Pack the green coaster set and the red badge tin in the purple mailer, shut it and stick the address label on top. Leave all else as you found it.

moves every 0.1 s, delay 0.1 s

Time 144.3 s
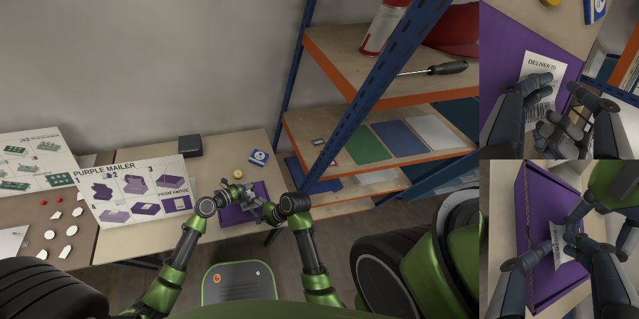C556 R513691322438563547483431570014t500483645i512514647m488513646e560653223 L510692338552577538564436541020t500520645i512482646m488483646e439657229 E494556

R499499498m500501500 Li500488503m500483504
R500499496
R500498495t500500501 Lm500483504
R501498494t500501500 Li500488503
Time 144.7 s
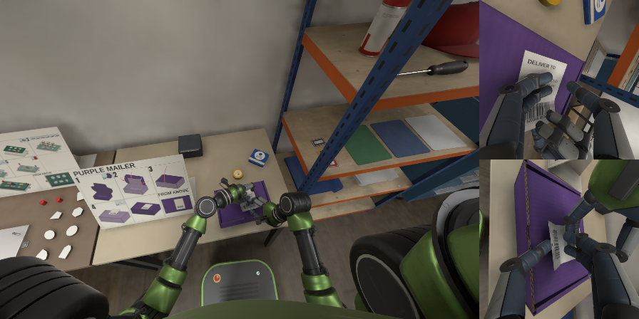C556 R513690321438563547483431570016t500481646i512515647m488514646e560653223 L511691338552577538564436541021t500520645i512482646m488482646e439657229 E494556

R501498492 Lm500483503
R501498491 Lm500482503
R502498490t500502499
R503498488
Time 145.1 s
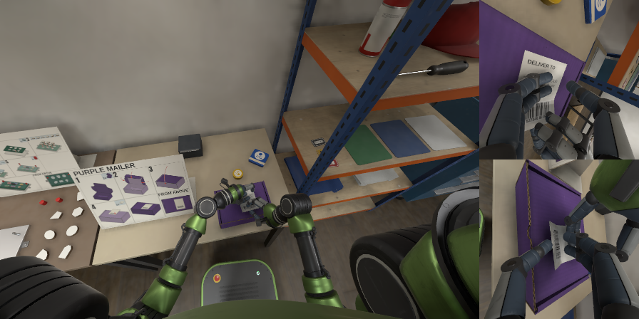C556 R513690320438562547484430570016t500482646i512515647m488515646e560652222 L511691337552577537564436542021t500520645i512481646m488482646e439657228 E494556

R503498487t500502498
R504498485t500502498 Li500488503
R503498487t500502498 Lm500483504
Rt500501499
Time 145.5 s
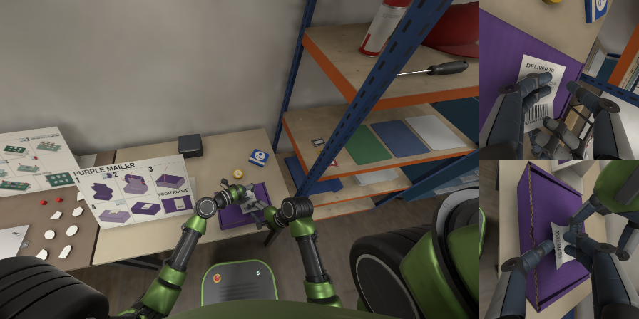C556 R514690317438562547483430570014t500484645i512515647m488515646e560651219 L511691337552577537564436542022t500520645i512481647m488481646e439657229 E494556

Rt500500501
hold
hold
R500500501
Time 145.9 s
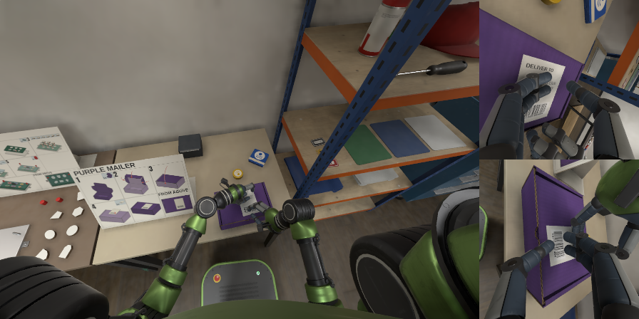C555 R514690316438562547483431570014t500484645i512515647m488515646e561650217 L511691337552577537564436542022t500520645i512481647m488480647e439657229 E494556

Li500489502m500484503
hold
R500500502 Lm500485503
R500501503
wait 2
Li500490502
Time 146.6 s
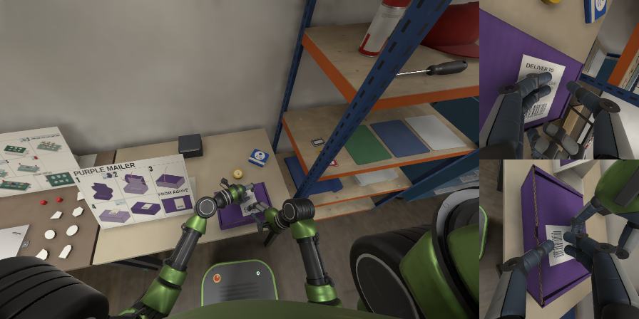C555 R514690316438562547483431570014t500484646i512515647m488515646e560650218 L511691337552577537564436542022t500520645i512481647m488480647e439657229 E494556

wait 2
R506495498502501500500t500492500i500508500m500509500 L500505500
R513489497504504500500t500483500i500517500m500517500 L500504498m500486503
R520482497507507500500t500478500i500522500m500522500 L501503494
R524477499510510500500 L502504489m500486503
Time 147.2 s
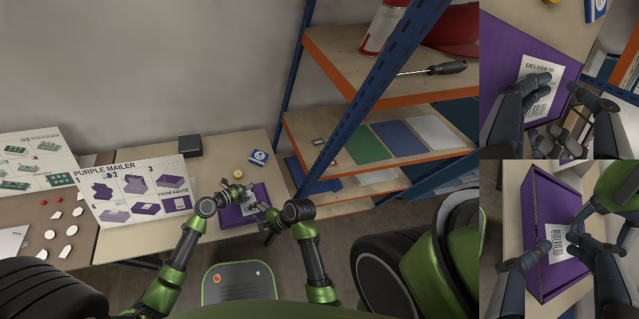C555 R516689316438562549484430569028t500477646i512521647m488522646e560650216 L511691337552577537565436542023t500520645i512480647m488480647e439657229 E494556

R526473505513512500500 L503504482m500487503
R526470513515513500500 L504505476i500492502
R525468523516515500500 L505505472i500493502m500488503
R524467531517516500500 L506506470
